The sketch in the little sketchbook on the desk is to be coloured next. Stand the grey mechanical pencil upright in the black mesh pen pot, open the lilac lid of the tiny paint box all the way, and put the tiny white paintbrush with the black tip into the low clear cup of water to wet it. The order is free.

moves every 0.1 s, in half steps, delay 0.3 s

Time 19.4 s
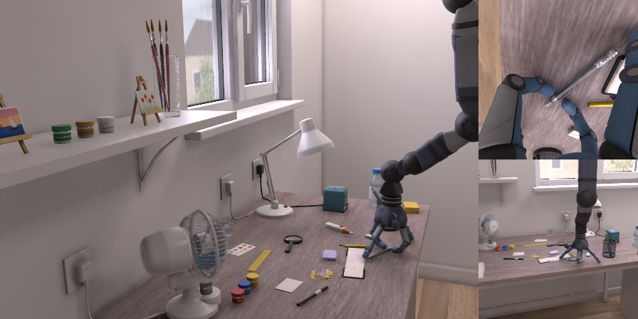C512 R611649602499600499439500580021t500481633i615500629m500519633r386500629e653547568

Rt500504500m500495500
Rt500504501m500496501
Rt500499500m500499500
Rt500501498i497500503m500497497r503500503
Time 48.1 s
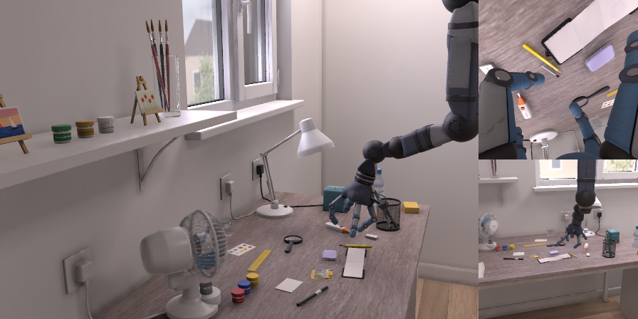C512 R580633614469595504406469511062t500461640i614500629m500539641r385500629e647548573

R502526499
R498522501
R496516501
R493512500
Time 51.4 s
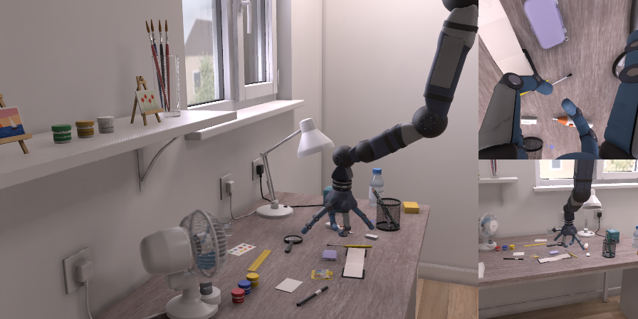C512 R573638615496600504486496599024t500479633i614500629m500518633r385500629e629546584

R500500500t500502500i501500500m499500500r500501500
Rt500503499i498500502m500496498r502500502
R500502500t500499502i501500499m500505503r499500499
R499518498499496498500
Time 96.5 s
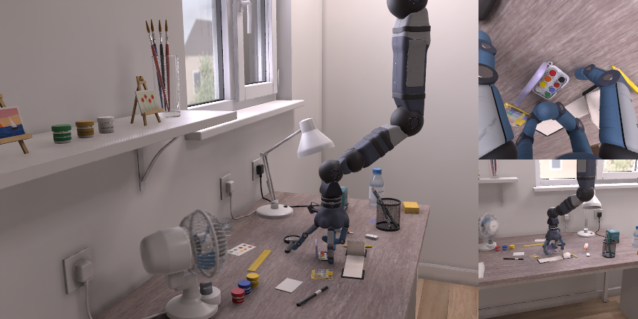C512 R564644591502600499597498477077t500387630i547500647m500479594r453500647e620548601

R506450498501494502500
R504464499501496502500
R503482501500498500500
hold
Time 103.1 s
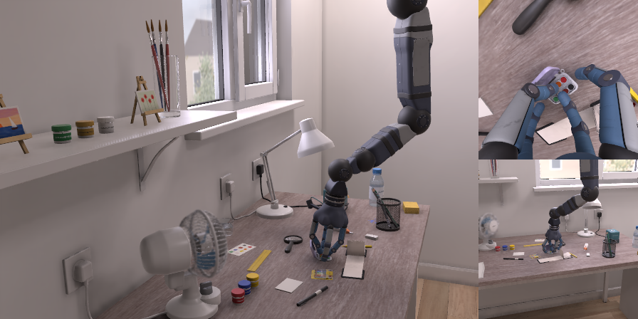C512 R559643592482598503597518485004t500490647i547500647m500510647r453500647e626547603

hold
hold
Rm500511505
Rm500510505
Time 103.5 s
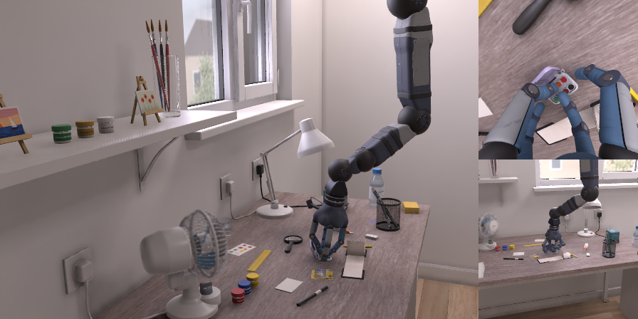C512 R558643592482598503597518485005t500490647i547500647m500510646r453500647e626547603

Rm500509505
Rm500508504
hold
Rm500509505
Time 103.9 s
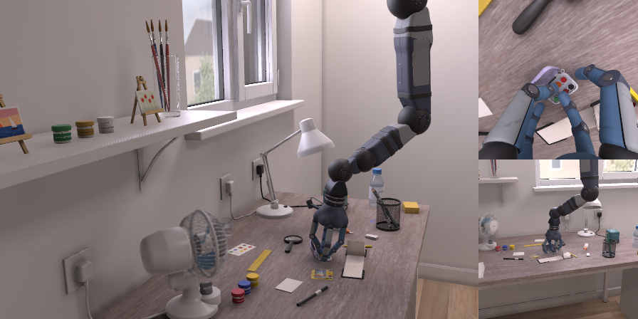C512 R559643592482598503597518485004t500490647i547500647m500510646r453500647e626547603

hold
Rm499511505
Rm499512505
Rm499513504
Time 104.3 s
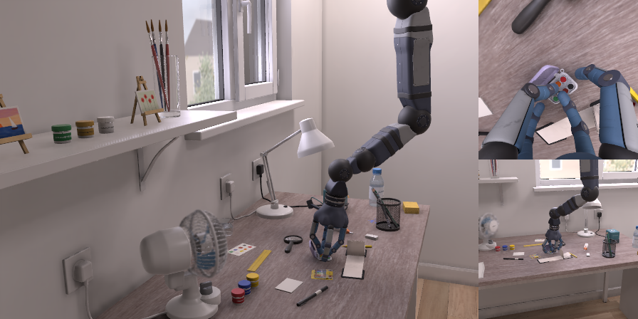C512 R559643592483598502597518485003t500490647i547500647m500509647r453500647e626547603

Rm500514504
Rm500514504
Rm500514505
hold
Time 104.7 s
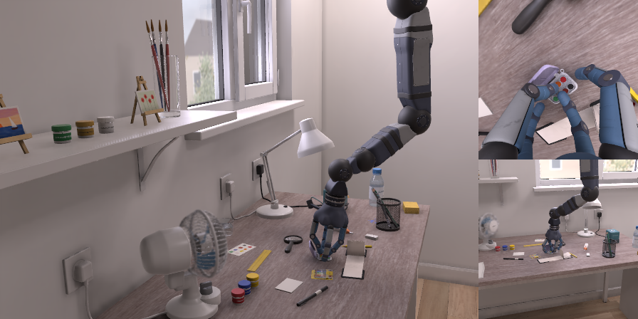C512 R559643592483598503597518485004t500490647i547500647m500510646r453500647e626547603

Rm500510505
Rm500506504
Rm500503503
Rm500502503
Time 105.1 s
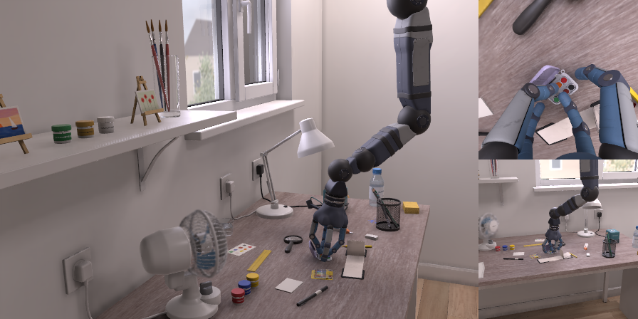C512 R558643592482598503597518485005t500490647i547500647m500511646r453500647e626548603

hold
Rm500505504
Rm500508504
Rm500511504
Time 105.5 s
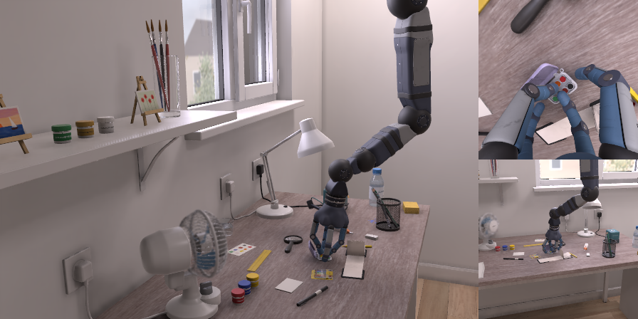C512 R559643592483598503597517485002t500490647i547500647m500508646r453500647e626547603

Rm500514504
Rm500515504
Rm500516505
Rm500516506
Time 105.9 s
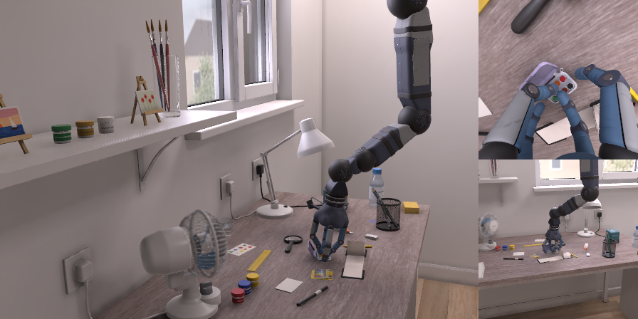C512 R559643592483598503597518485002t500490647i547500647m500508646r453500647e626547603

Rm500512505
Rm500508504
Rm500504504
Rm499500502
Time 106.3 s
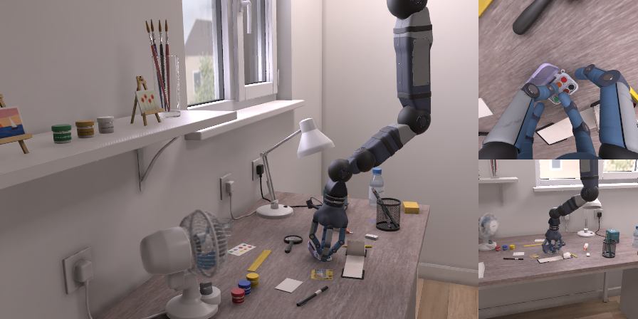C512 R558643592482598503597518485006t500490647i547500647m500512646r453500647e626547603

Rm499499502
Rm500501503
Rm500504504
Rt500486499m501509504
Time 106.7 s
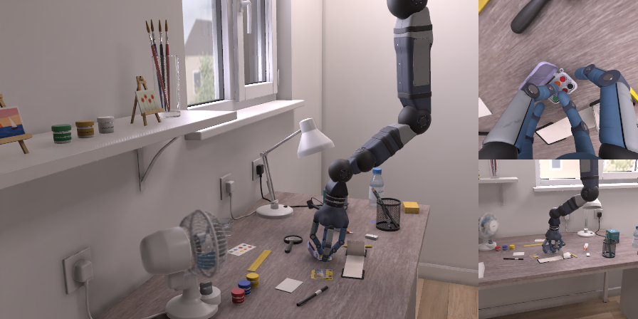C512 R559643592483598503597517485002t500490647i547500647m500508646r453500647e626547603

Rt500487498m501514504
R503504501t500485500m501512503
Rt500479501m501511502
Rt500477501m501513503
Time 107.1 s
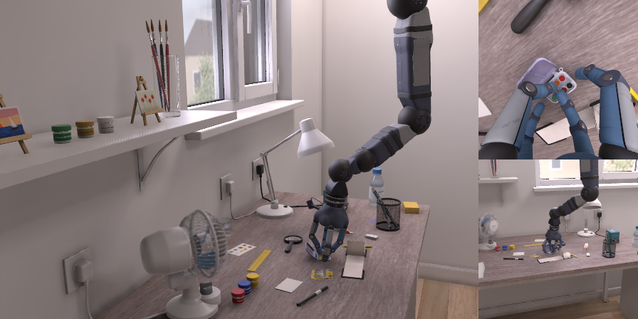C512 R559643592483598503597518485007t500483646i547500647m500506646r453500647e626547603

Rt500481500m500513504
Rt500489500m499511506
Rm499504504
Rt500499500m498499502
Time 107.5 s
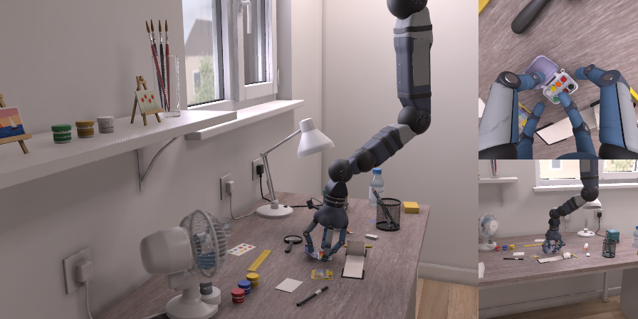C512 R559644592482598503597518485038t500458647i547500647m501511645r453500647e626548603

Rm498497501
Rm498497501
Rm498500502
Rm500505503
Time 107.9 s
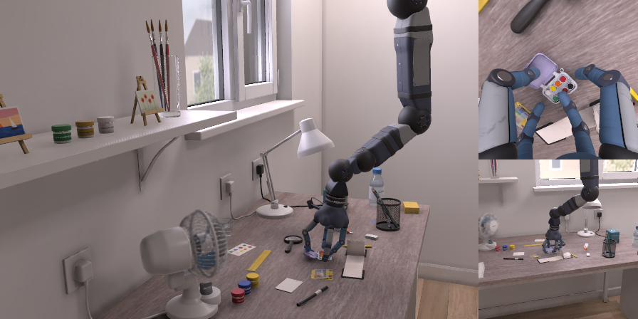C512 R559644592483598503597517485042t500451647i547500647m500509646r453500647e626547603

Rm501510504
Rm503515505
Rm504514504
Rm504514504
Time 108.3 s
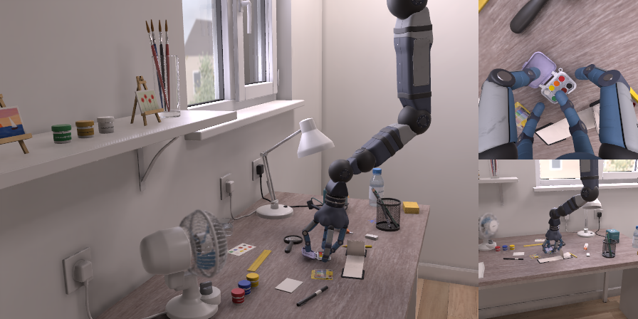C512 R559644592483598503597518485038t500451647i547500647m499505646r453500647e626548603

Rm504515505
Rm502515505
Rm501513506
Rm499508505
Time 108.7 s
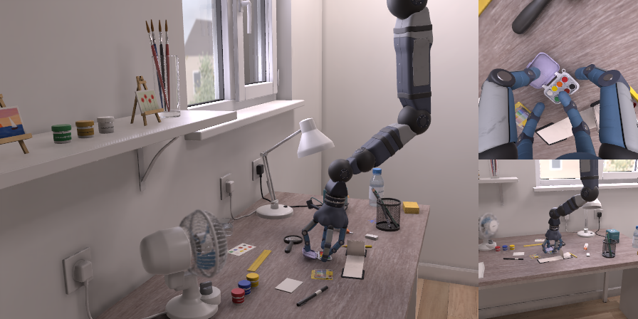C512 R559643592482598502597518485043t500451647i547500647m501510646r453500647e626547603

Rm497504503
Rm496502503
Rm495502503
Rm495502503
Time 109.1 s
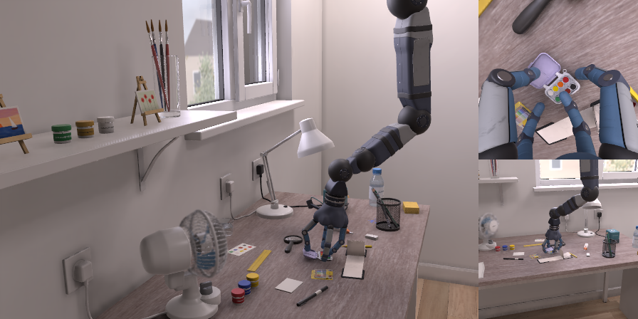C512 R559643592483598502597518485044t500451647i547500647m501511646r453500647e626547603

Rm497504503
Rm500507502
R500504500498500494500m503510502
R500504500498500487500m506510501
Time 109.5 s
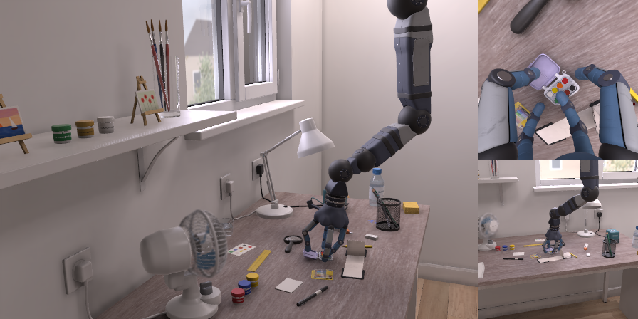C512 R559644592483598503597518485040t500451647i547500647m497507647r453500647e626548603

R498502501497500481500m507510501
R498502501497500478500m507508501
R497502502497500481500m503503501
R497502499496500483500m498496501
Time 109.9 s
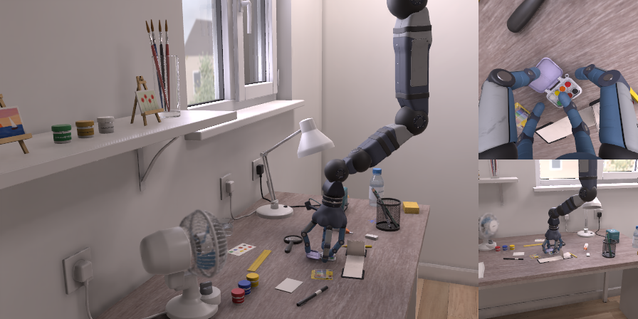C512 R559644592489599502598511485045t500451646i547500647m501513647r453500647e624548602

R500502500497500485500m493491500
R500502500500500488500m489491499
R500502500499500491500m487490498
R502504499498500494500t500501501m490487495
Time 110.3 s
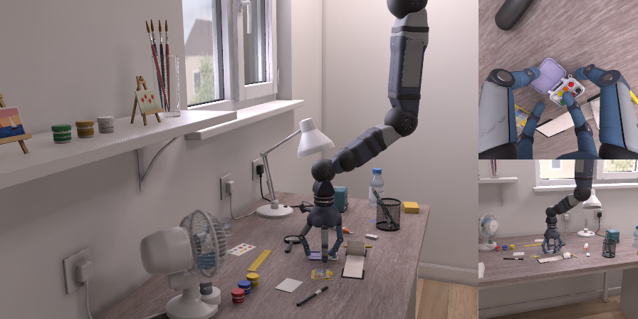C512 R559644592503600499599497485048t500451646i547500647m504515648r453500647e615548600

R502506499499500496500t500503501m496486493
Rt500505501m504490494
R503506501t500507501m513495496
hold
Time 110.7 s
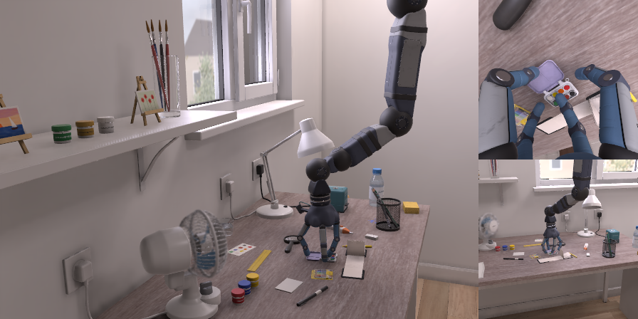C512 R559644592508600499599492485045t500449647i547500647m491510649r453500647e612548600

hold
R504498499
R504484499
R502470499499502498500t500501498m496496497
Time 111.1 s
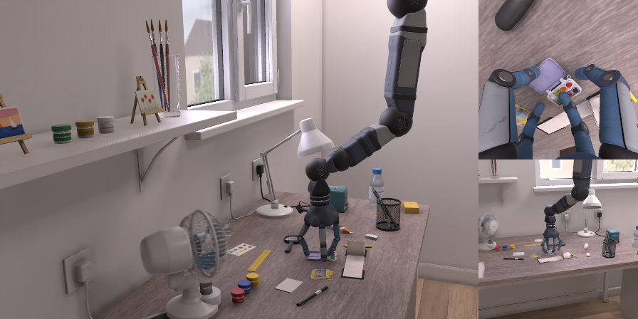C512 R558643592507600499599492485046t500450648i547500647m501513648r453500647e612548600

R501464494498502501500m496501500
R509460485494506506500t500497499m497503501
R510464479491508508500m500502501
hold
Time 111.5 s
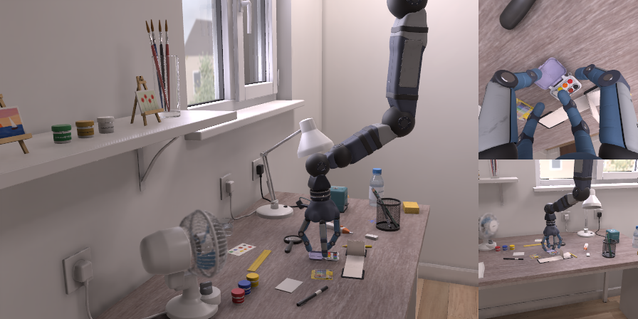C512 R559639592508600498598492484038t500453647i547500647m501507645r453500647e613548600

hold
hold
R500500500
hold
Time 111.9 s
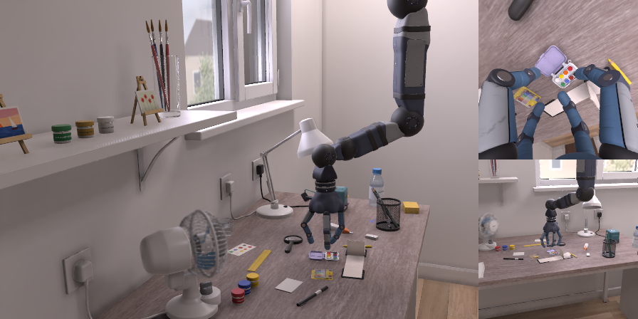C512 R560633589504600494598495481042t500451646i547500647m500509646r453500647e620548600

R502500499
R516502485495504503500
R536502467490508507500
R551504454484510508500
R555504449481510510500
